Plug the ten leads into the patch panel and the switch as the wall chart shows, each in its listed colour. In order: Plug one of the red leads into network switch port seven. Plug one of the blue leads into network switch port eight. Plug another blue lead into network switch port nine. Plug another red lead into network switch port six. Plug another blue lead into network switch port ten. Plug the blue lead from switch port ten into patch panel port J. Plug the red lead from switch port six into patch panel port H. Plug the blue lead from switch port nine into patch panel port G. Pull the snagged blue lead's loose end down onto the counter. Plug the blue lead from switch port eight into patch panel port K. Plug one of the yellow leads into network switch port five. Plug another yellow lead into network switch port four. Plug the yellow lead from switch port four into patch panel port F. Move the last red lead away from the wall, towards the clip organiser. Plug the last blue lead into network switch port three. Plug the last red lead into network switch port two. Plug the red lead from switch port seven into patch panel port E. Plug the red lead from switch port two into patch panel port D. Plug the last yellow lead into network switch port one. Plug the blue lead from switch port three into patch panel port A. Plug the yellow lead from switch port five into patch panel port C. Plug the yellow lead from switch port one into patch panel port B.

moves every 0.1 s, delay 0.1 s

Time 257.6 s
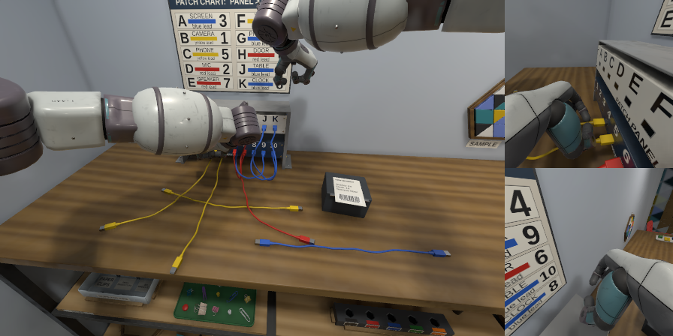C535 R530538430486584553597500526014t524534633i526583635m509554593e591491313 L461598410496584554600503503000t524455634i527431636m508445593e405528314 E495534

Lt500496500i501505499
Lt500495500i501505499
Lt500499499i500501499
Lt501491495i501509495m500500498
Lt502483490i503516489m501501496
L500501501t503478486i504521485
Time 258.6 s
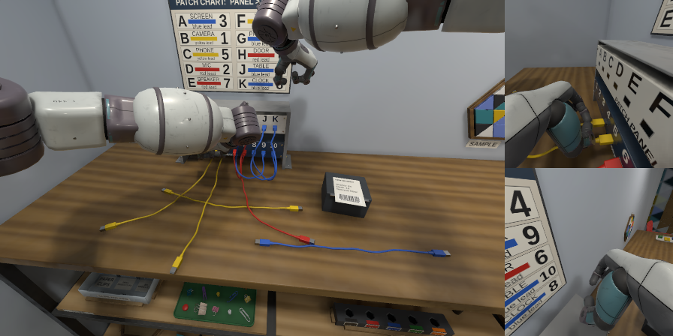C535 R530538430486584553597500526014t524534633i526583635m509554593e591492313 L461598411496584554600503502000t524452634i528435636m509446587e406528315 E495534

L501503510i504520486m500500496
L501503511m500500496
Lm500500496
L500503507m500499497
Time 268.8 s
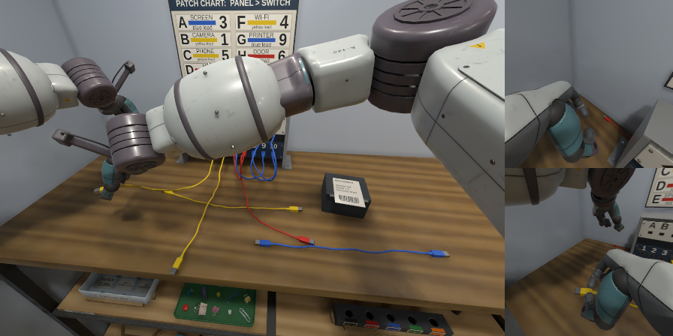C535 R410585350446584490482500598002t525540633i528570636m509556579e554509327 L400572419531584544582500442014t524466633i526418635m509446593e355520276 E495534

R524495515500520499500t500507497i501492496
R524495514500520499500t501508497
R524495514500521499500t501509496i502491495e499490497
R524495514500521499500e497490497
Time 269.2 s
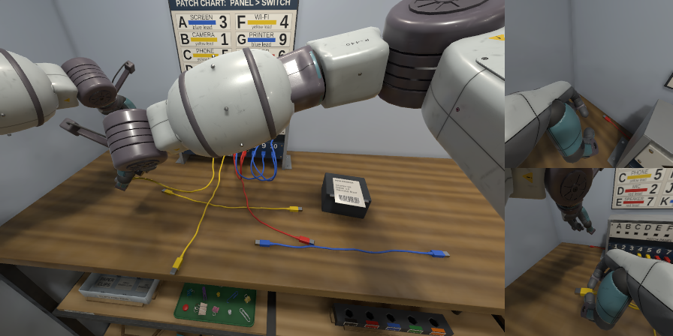C535 R420582356446584505510500600002t525541633i527570636m509556579e557507326 L400572419531584544582500442014t524466633i526418635m509446593e355520276 E495534

R523496514500520499500t501510496i502490494e495491497
R523496515500520499500e495491497
R523495515500521499500
R523495515500521499500
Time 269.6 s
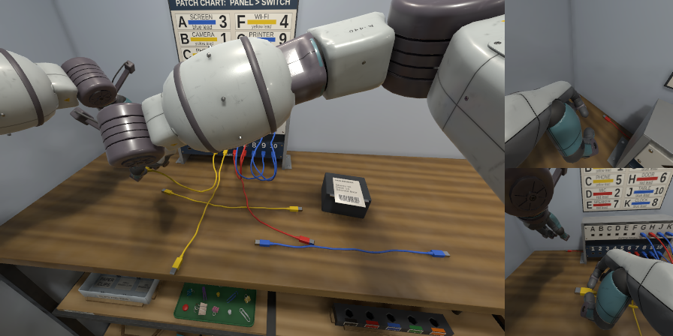C535 R429579363449584520537501593002t525541633i528570636m509556579e556503325 L400572419531584544582500442014t524466633i526418635m509446593e355520276 E495534

R523495514500521499500
R523495515500520499500
R523495515500520499500
R523495515500521499500
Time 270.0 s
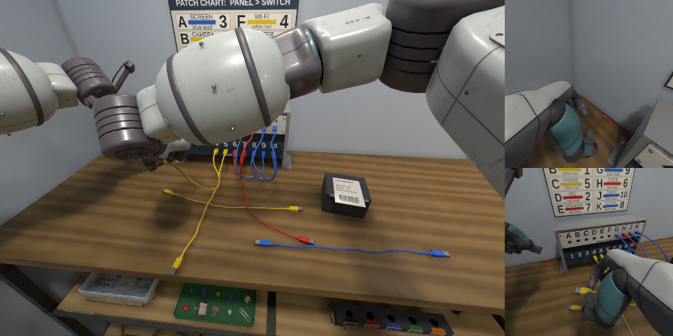C535 R439577369457584533562501579002t525541633i528570636m509556579e555501324 L400572419531584544582500442014t524466633i526418635m509446593e355520276 E495534

R523495515500521498500
R522495516500521499500
R523496516500521499500
R523496516500521499500e490498499
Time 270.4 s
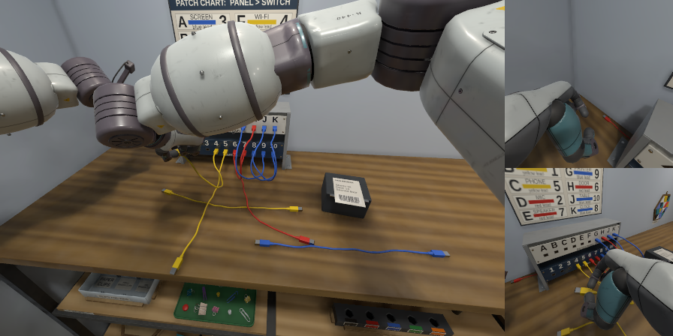C535 R449575376468584544582501558002t525541633i528570636m509556579e552501324 L400572419531584544582500442014t524466633i526418635m509446593e355520276 E495534

R523495516500521499500
R522494516500520499500
R522495515499520499500
R522495516499521499500
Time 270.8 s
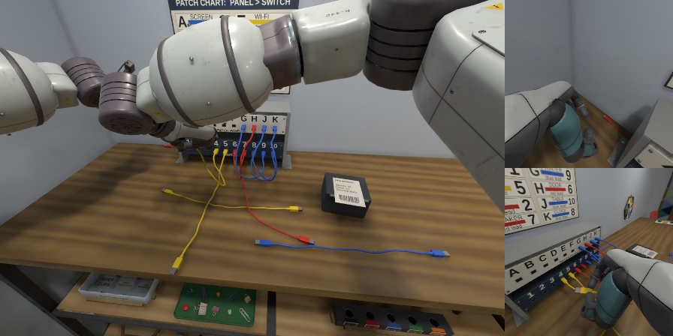C535 R459572382482584550595501533002t525541633i528570636m509556579e549500324 L400572419531584544582500442014t524466633i526418635m509446593e355520276 E495534

R522495516500521499500
R522495517500520499500
R522495516500520500500e489494497
R522495517500520500500e485489495
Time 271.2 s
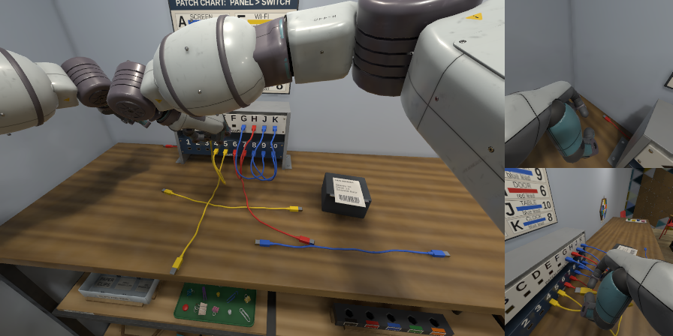C535 R469570389497585552600501504002t525541633i528570636m509556579e546502324 L400572419531584544582500442014t524466633i526418635m509446593e355520276 E495534

R522494518500520499500
R521497524500518499500
R518503533500514500500
R513506536500509500500
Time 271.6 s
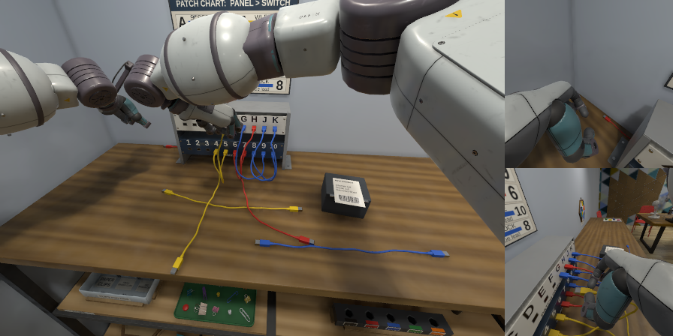C535 R478569397511585551598501478002t525541633i528570636m509556579e541502324 L400572419531584544582500442014t524466633i526418635m509446593e355520276 E495534

R508507530
R502505519
R500502508
hold
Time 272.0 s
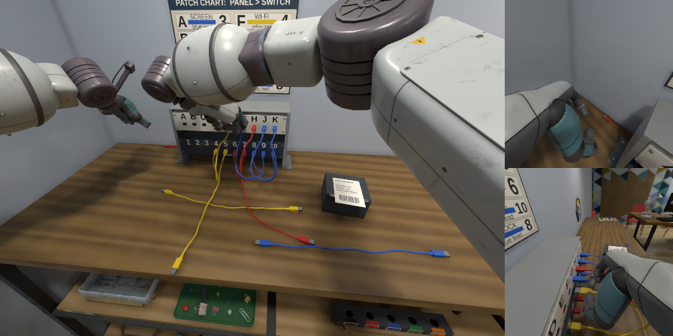C535 R481571408514586550596501472002t525541633i528570636m509556579e536507325 L400572419531584544582500442014t524466633i526418635m509446593e355520276 E495534

R500500500501500500500t501507498i501492497
Rt500505499i500495498m500500499
hold
hold
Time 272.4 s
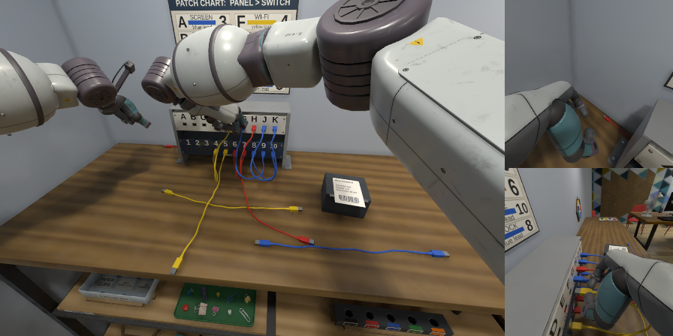C535 R481571408514585551596501472002t525541633i527570636m509556578e536507325 L400572419531584544582500442014t524466633i526418635m509446593e355520276 E495534

hold
hold
R502502503500499499500
R503504506500499498500
R503504506500499498500
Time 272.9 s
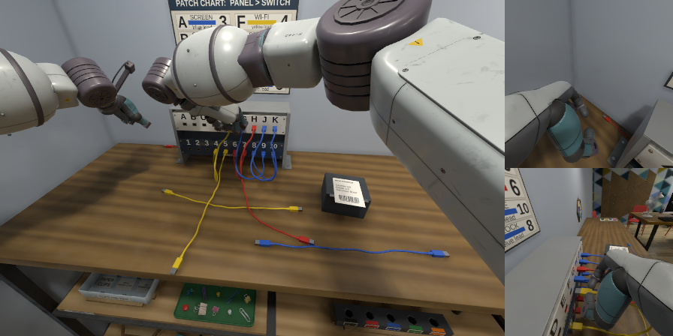C535 R482572409514585551596500473002t525540633i527570636m509556578e536508325 L400572419531584544582500442014t524466633i526418635m509446593e355520276 E495534

hold
hold
hold
hold
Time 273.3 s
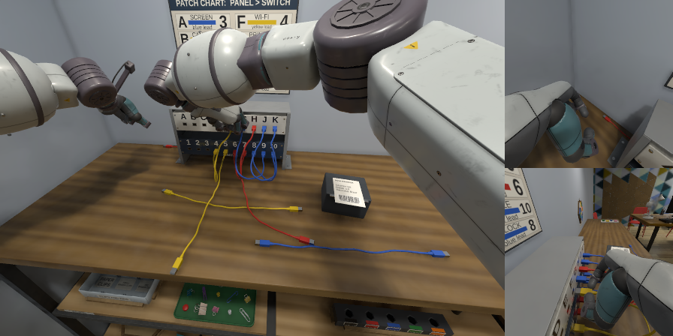C535 R482572410515585551596499474002t525540633i527570636m509556578e535508325 L400572419531584544582500442014t524466633i526418635m509446593e355520276 E495534

hold
R500500502t500508497i502492496m500500502
R500500503501500500500t500511495i502489494
R500500506m500500501
R500501507
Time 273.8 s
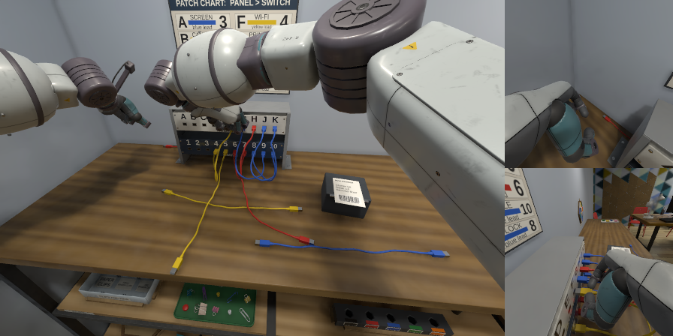C535 R482572411515584552596499473002t524541633i527570636m509556580e535509325 L400572419531584544582500442014t524466633i526418635m509446593e355520276 E495534

Rm500500499
hold
Rt502513495i503487493
Rt502515493i503485491
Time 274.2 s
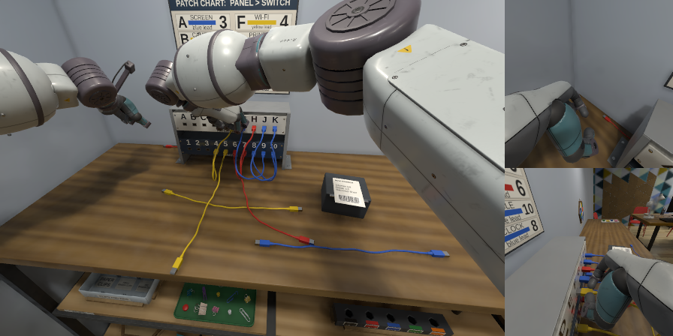C535 R482572412515584552596499473002t524541633i527570636m509556579e534509325 L400572419531584544582500442014t524466633i526418635m509446593e355520276 E495534

Rt502517492i503483490
R501500502t502519490i503481488
Rt503521489i504479486
Rt503522489i503478486
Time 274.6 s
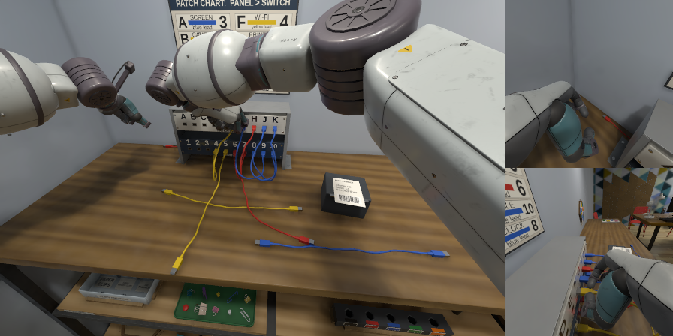C535 R482572412515584552596499474001t524542633i528570636m509556579e534509325 L400572419531584544582500442014t524466633i526418635m509446593e355520276 E495534

hold
R501501503500499500500
R501502506
R501502509
R501503510
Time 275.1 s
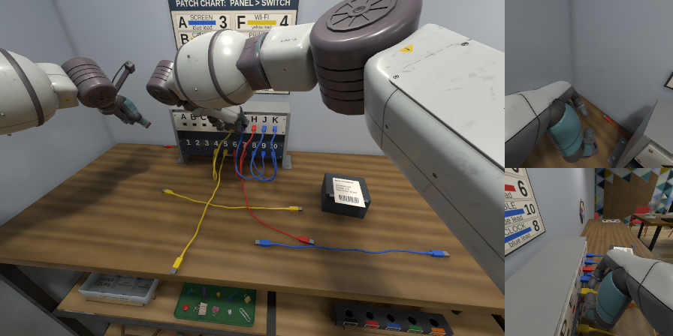C535 R482572413515584552597499475001t524542633i527570636m509556579e534509326 L400572420531584544582500442014t524466633i526418635m509446593e355520276 E495534

R502503511500500500500
R502504513
hold
hold
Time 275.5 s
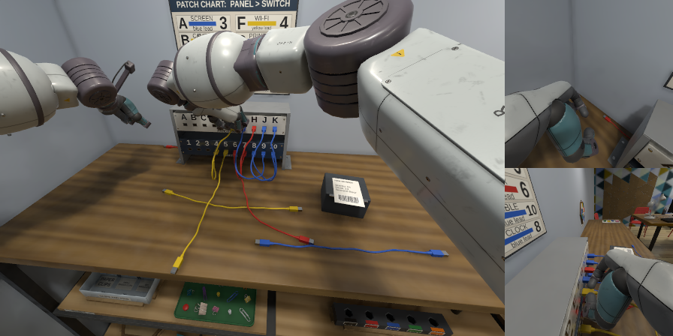C534 R482572415516584552597498474001t521542633i527571637m509556579e533510326 L400571420531584544582500442014t524466633i526418635m509446593e355520277 E495534

hold
hold
hold
hold
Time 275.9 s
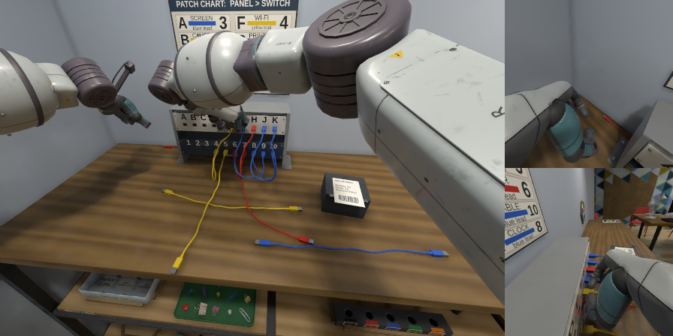C534 R482572416515584552597498474001t520542633i527571637m509556579e532510326 L400572420531584544582500442014t524466633i526418635m509446593e355520277 E495534

hold
R501505508500500500500
R501505509501499500500
R501505508
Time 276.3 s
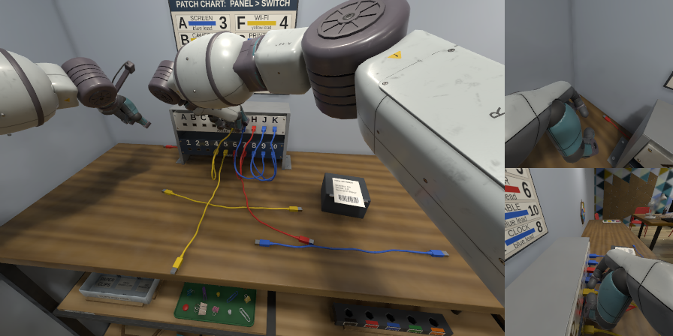C534 R482572416516584553597498474001t520542633i527571637m509556579e532511326 L400572420531584544582500442014t524466633i526418635m509446593e355520277 E495534

R502505508
hold
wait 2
R501502503t503511495i502488493
R500499500t500501500i500499500
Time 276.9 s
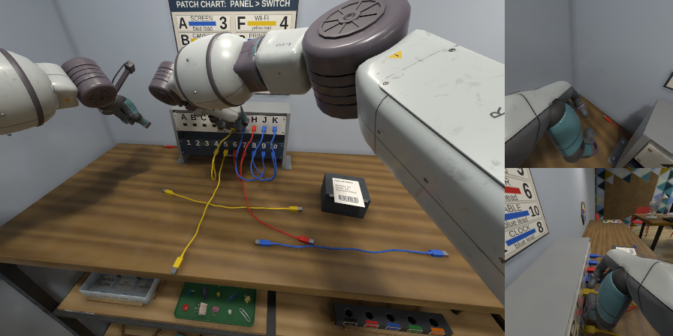C534 R482572417516583553597498475001t520542633i527571637m509556579e532511326 L400571420531584544582500442014t524466633i526418635m509446593e355520277 E495534

R500499499t500499500i500501500
R500499498
R500501495500501501500t500499500i500501500
R500502492t501499500i500501500
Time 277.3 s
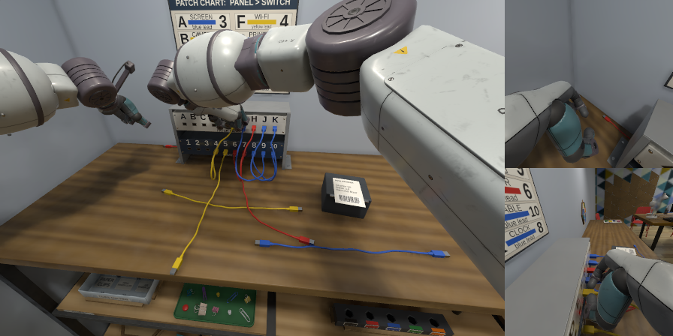C535 R482572415515583553597498475003t520541633i527572637m509556579e533509325 L400572419531584544582500442014t524466633i526418635m509446593e355520276 E495534

R499503489499501502500t500495500i499506499m500500501
R499503488t503494500i499509499m500499506
R499502489499501501500t503496500m500500507
R499502490499501501500t503500500i500503499m500500507
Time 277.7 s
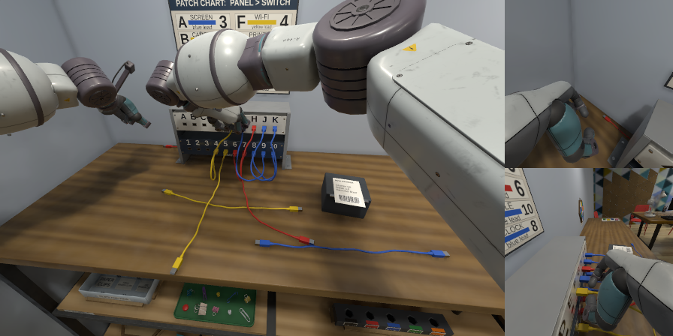C535 R482573411514584553596500474009t521537633i526577636m509556580e536509325 L400572419531584544582500442014t524466633i526418635m509446593e355520276 E495534

R499501494t501503500i500499499m499500507
Rt501503500i500498500m499499506
Rm500499505
Rm500500502
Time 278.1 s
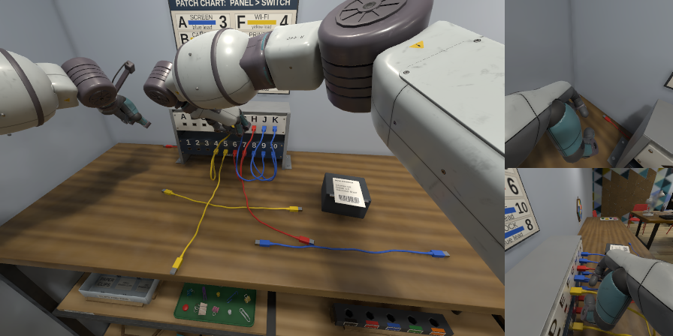C535 R482573409514584552596501473009t524538633i526579635m508555590e537508325 L400572419531584544582500442014t524466633i526418635m509446593e355520276 E495534

Rt500497500i499503500m500500502
R500500499t500496500i499504500m500500501
R500499498
R500499498
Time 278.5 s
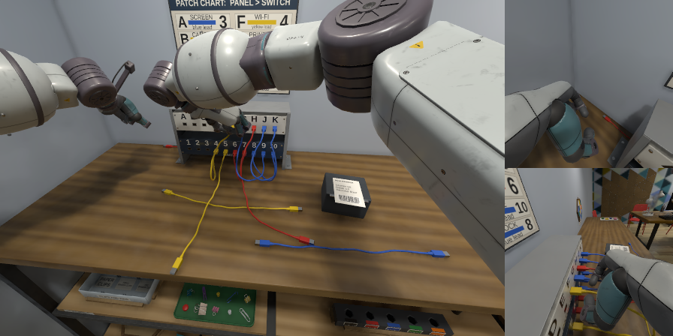C535 R482573408514584552596501473013t524535633i526582636m509554593e537508325 L400572419531584544582500442014t524466633i526418635m509446593e355520276 E495534

R500498498
R500495494
R499490489
R499482483
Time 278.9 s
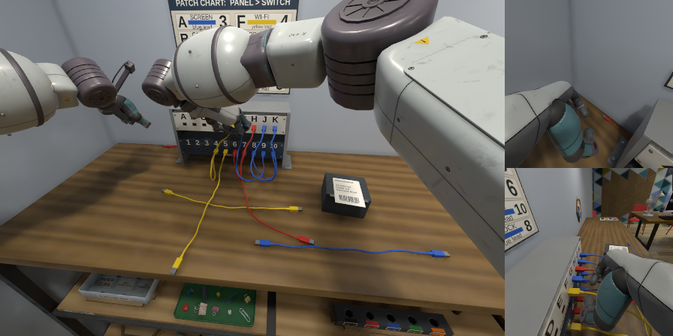C535 R482571407514584552596501473014t524535633i526582636m509554593e538507325 L400572419531584544582500442014t524466633i526418635m509446593e355520276 E495534

R499474480500499500500
R503463488500495500500
R509455500500492500500 L500501501500501500500
R513451513500490500500 L499506507500502500500
